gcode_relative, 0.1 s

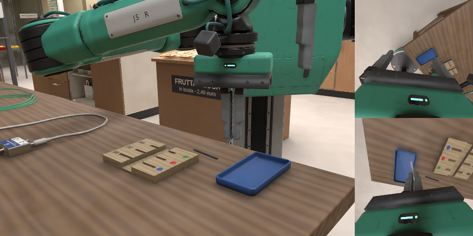R 529 -192 926, 0 0 -100, -35 -93 0, 4. L 629 -63 1048, 0 0 -100, 0 -100 0, 110. Camera 1026 -278 1098, -96 0 -28, 1 100 -4

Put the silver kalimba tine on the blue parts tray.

T1 G91 G1 X3.1 Y7.7 Z-4.1 A0.4 B0.1 C-4.0 S0.2
